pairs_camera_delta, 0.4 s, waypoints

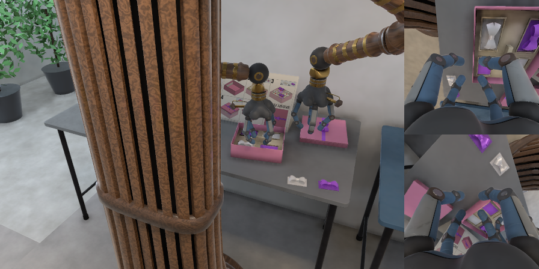R 443 -36 1329, 3 86 51, -97 -11 24, 53, tips 0 -37 179, 36 0 179, 0 36 179, -36 0 178. L 245 13 1388, 10 88 46, -50 -35 79, 53, tips 0 36 179, 36 0 179, 0 -37 179, -36 0 179. Base. Camera 858, -3 -86 -52

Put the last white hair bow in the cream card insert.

R: position x=+1 y=+0 z=+1 rotation rx=+0.1 ry=+0.0 rz=+0.1 grip=-1 thumb thumb_x=+0 thumb_y=+0 thumb_z=+0 index index_x=+0 index_y=+0 index_z=+0 middle middle_x=+0 middle_y=+0 middle_z=+0 ring ring_x=+0 ring_y=+0 ring_z=+0 | L: position x=+1 y=+0 z=+1 rotation rx=+0.1 ry=-0.1 rz=+0.0 thumb thumb_x=+0 thumb_y=+0 thumb_z=+0 index index_x=+0 index_y=+0 index_z=+0 middle middle_x=+0 middle_y=+0 middle_z=-1 ring ring_x=+0 ring_y=+1 ring_z=+0 | base forward=-49 left=-90 turn_left=+0.0
